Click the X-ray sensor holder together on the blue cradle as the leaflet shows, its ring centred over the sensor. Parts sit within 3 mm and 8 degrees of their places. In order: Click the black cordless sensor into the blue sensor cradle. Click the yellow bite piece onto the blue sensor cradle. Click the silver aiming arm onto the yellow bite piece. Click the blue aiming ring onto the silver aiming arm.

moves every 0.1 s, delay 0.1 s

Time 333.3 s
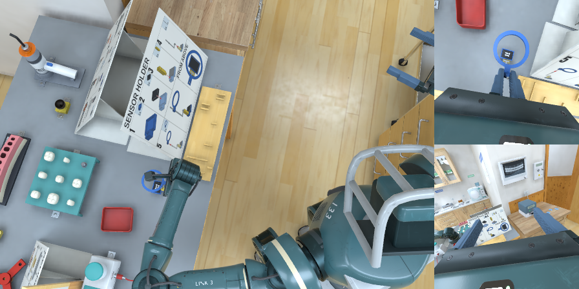C574 R604717370417506556556499583110e686778354 L458822309466594504519502598017e459759235

hold
L501499500
L503493500
L505485499
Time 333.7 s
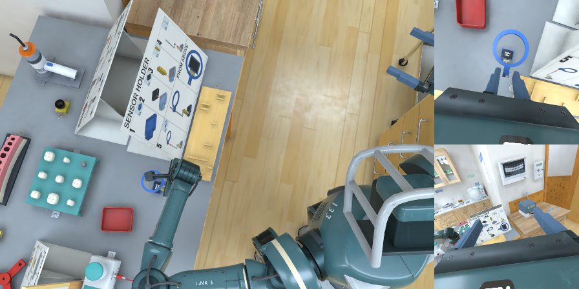C574 R604717370417506556556499583110e686778354 L459821309466594504519502598026e459760235

L509474498
L513463498
L515455498
L515453498
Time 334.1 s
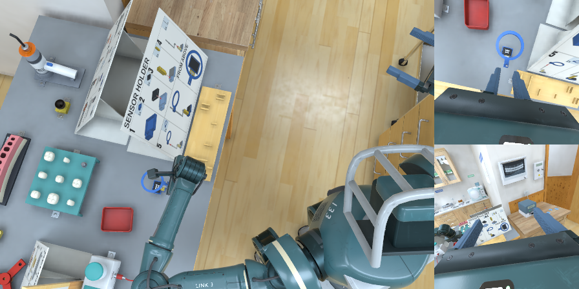C574 R604717370417506556556499583110e686778354 L463808309466594505519502598026e459757234

L513460498e500486505
L509470498
L505484499
L502495500
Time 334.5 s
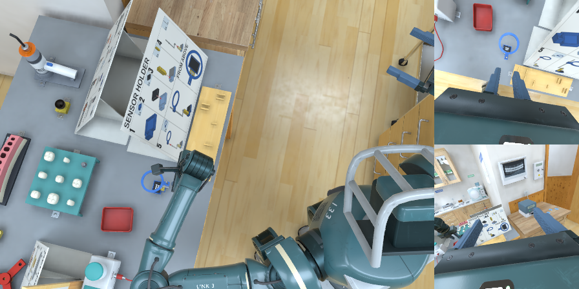C574 R604717370417506556556499583110e686778354 L468792308465594505519502598026e459752236

hold
hold
hold
hold
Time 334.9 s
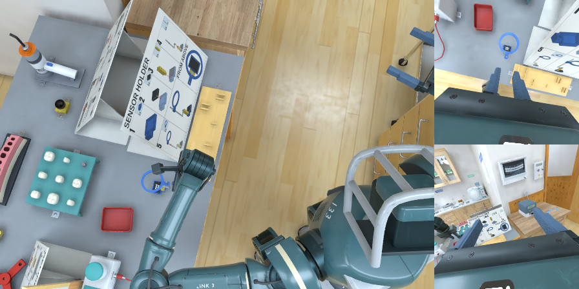C574 R604717370417506556556499583110e686778354 L468792308466594504519502598026e459752237

hold
hold
hold
hold
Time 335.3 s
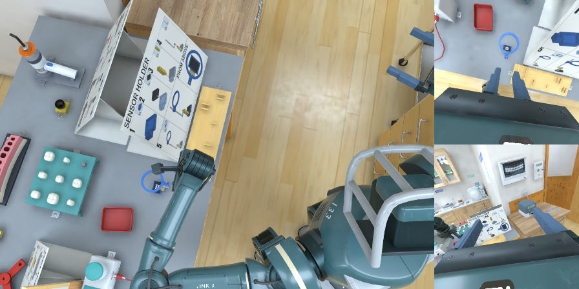C574 R604717370417506556556499583110e686778354 L468792308466594504519502598026e459752237

done
